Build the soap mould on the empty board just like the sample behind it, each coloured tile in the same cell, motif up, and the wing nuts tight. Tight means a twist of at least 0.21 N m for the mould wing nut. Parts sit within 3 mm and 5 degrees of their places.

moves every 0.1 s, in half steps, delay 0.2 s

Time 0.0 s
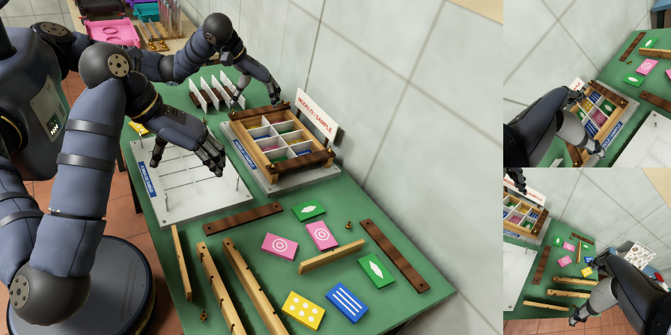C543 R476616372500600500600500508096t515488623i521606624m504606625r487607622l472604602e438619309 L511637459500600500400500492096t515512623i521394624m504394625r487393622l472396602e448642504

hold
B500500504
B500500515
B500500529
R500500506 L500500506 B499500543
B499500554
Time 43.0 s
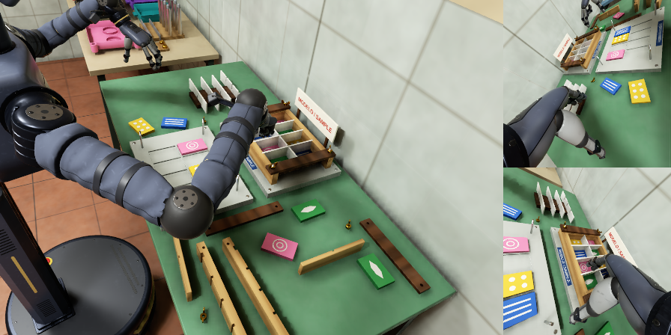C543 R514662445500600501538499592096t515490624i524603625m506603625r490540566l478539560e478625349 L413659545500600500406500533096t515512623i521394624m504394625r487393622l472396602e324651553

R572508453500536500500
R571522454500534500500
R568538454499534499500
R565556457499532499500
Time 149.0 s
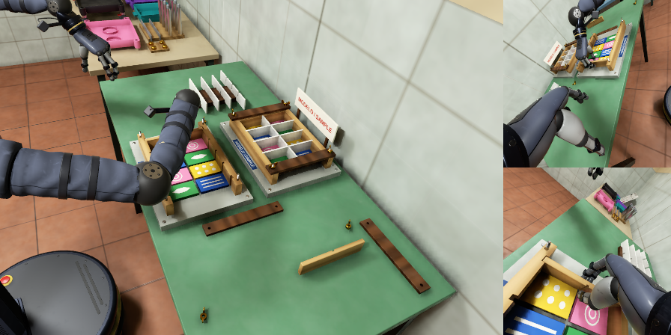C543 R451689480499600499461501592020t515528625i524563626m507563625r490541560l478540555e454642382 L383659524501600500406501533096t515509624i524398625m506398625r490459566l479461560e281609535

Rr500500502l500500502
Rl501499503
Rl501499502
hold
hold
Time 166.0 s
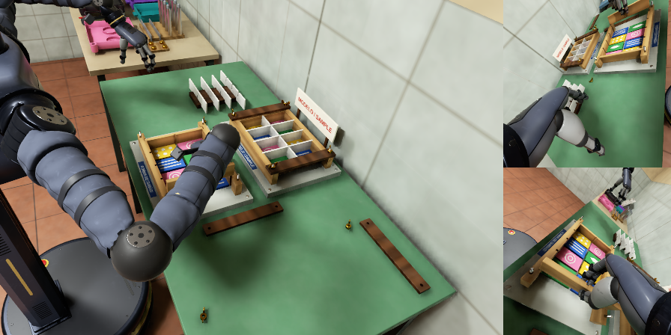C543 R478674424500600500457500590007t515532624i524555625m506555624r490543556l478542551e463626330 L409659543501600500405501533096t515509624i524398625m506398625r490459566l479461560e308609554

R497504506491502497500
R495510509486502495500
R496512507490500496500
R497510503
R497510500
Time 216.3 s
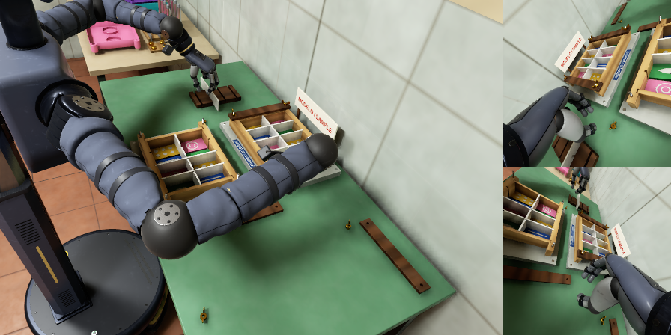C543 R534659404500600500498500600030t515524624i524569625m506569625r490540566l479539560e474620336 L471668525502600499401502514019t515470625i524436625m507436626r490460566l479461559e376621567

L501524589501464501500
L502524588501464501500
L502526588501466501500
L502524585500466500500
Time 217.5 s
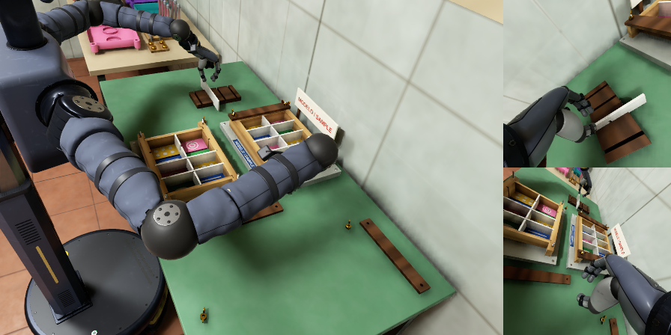C543 R534659404500600500498500600030t515524624i524569625m506569625r490540566l479539560e474620336 L472681567500600500409500458019t515470625i524436625m507436626r490460566l479461559e370626569

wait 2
L493522499499498499500
L489542500
L490546502
L497538500
L500528500
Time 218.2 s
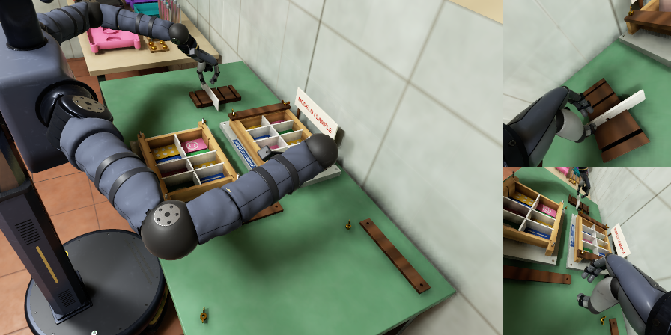C543 R534659404500600500498500600030t515524624i524569625m506569625r490540566l479539560e474620336 L471686567500600500410500457020t515470625i524436625m507436626r490460566l479461559e369628569

L500516500
hold
hold
Lt500495500i500504500m500505500
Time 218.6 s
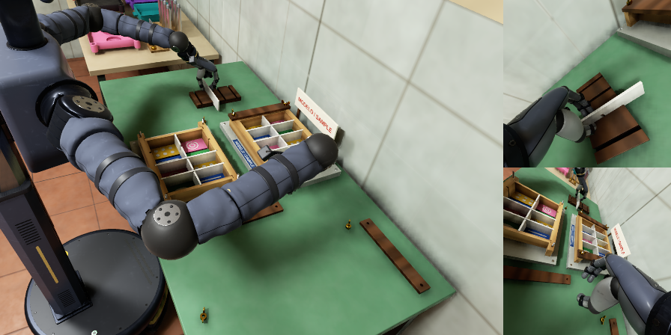C543 R534659404500600500498500600030t515524624i524569625m506569625r490540566l479539560e474620336 L471692567500600500410500457020t515470625i524436625m507436626r490460566l479461559e369631568

Lt500494500i500505500m500506500
Lt500494500i500505500m500506500
Lt500494500i500505500m500506500
L500500500t500495500i500505500m500506500
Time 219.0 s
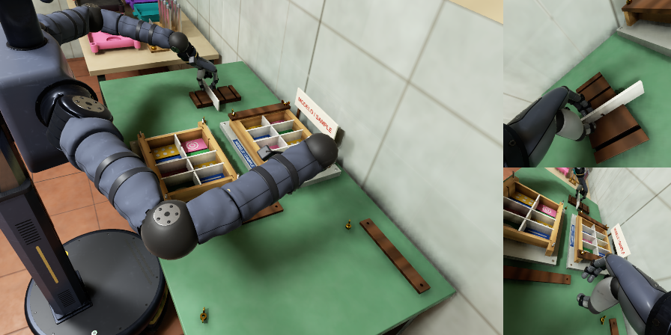C543 R534659404500600500498500600030t515524624i524569625m506569625r490540566l479539560e474620336 L470692567500600500410500457012t515467625i524439625m507440626r490460566l479461559e369631568

Lt500495500i500506500m500507499
Lt500499500i500506500m499502499
Lt500493498i499502499m499503498
Lt501486495i498503498m499505497r500499498l500500498
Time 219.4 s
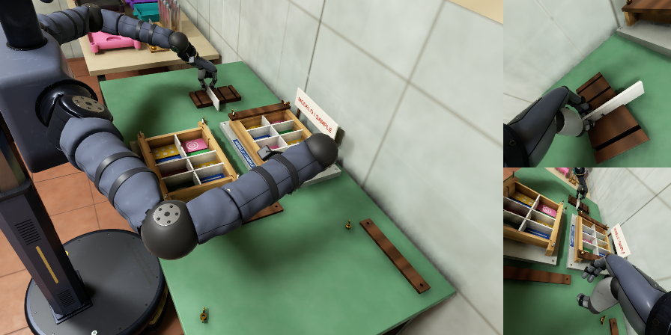C543 R534659404500600500498500600030t515524624i524569625m506569625r490540566l479539560e474620336 L470692567500600500410500457002t515463625i524445626m507445627r490460566l479461559e369631568

Lt502480493i498505497m499508496r500500497l501500497
Li498507497
Lt502483494m500509496r500500497l501499497
Lr500500497
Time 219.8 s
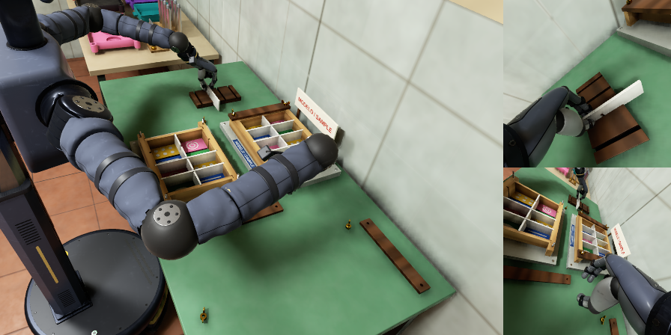C543 R534659404500600500498500600030t515524624i524569625m506569625r490540566l479539560e474620336 L471692567500600500410500457000t515461625i524445626m506446626r490460564l479461558e369631568

Ll500500498
Lr500500497l500500498
hold
L500492500
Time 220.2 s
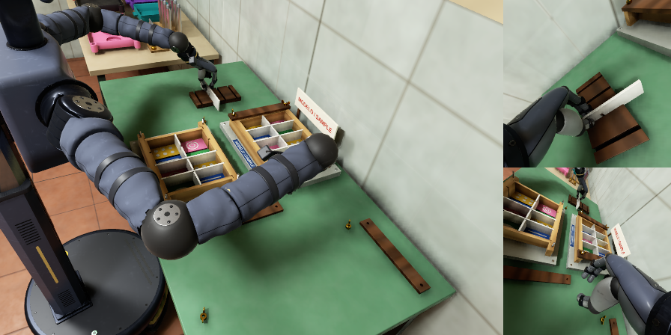C543 R534659404500600500498500600030t515524624i524569625m506569625r490540566l479539560e474620336 L470692567500600500410500457000t515460625i523445626m507446626r491460561l479460554e369631568

L500484500r499499498l500499498
L499472499
L498460496500502500500
L498450482500508500500r500499499l500499499e496472504
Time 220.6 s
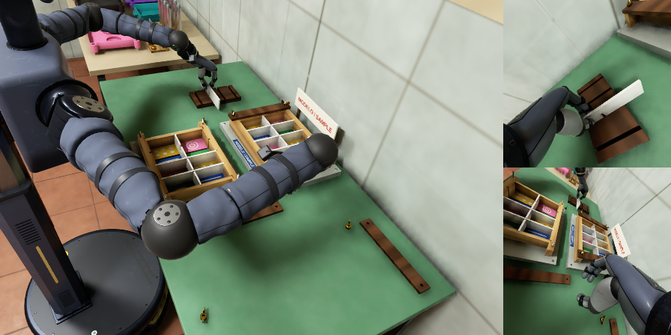C543 R534659404500600500498500600030t515524624i524569625m506569625r490540566l479539560e474620336 L470690567500600500410500457000t515460625i523445626m507446626r490459558l479460552e369631568

L498448465500516500500
L497450442500526500500
L495456427500534500500r500498499
L495458421499536501500
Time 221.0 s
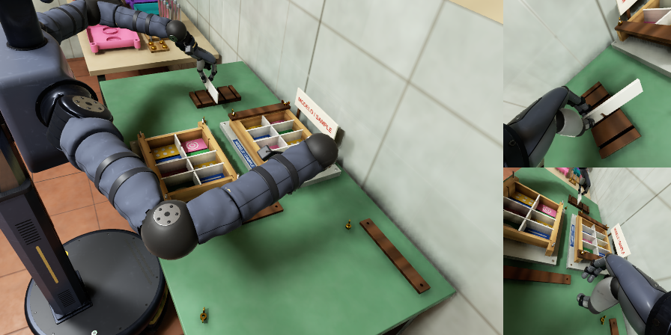C543 R534659404500600500498500600030t515524624i524569625m506569625r490540566l479539560e474620336 L470679561500600500406500466000t515460625i523445626m507446626r490458557l478458551e368626569

L495458421499536501500
L495458421500536500500
L495460421500536500500
L495466421499536501500e516482498
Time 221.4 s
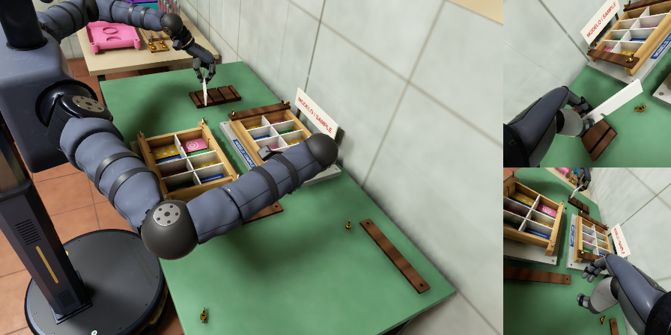C543 R534659404500600500498500600030t515524624i524569625m506569625r490540566l479539560e474620336 L469670544500600500400500492000t515460625i523445626m507446626r490457556l478458551e368623569

L494474422497536500500e521486495
L495482421499536499500e525492494
L495488421500536500500
L495488421499536501500
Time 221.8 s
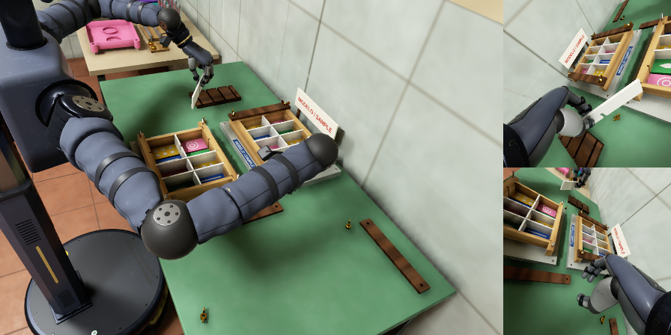C543 R534659404500600500498500600030t515524624i524569625m506569625r490540566l479539560e474620336 L468663526500600500402500520000t515460625i523445626m507446626r490457556l478458551e372619569

L495488421499536501500
L494488422500536500500
L494490422500536500500
L495492421499536499500
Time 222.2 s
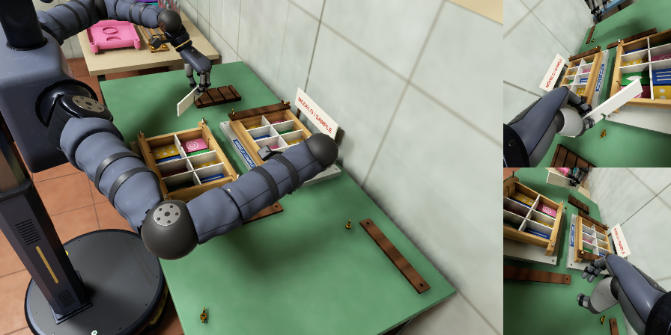C543 R534659404500600500498500600030t515524624i524569625m506569625r490540566l479539560e474620336 L467661511500600500410500544000t515460625i523445626m507446626r490457556l478458551e379619566

L495498421497536500500
L495508421499536501500e549502478
Re500500500 L495518421500536500500
L495530421500536500500
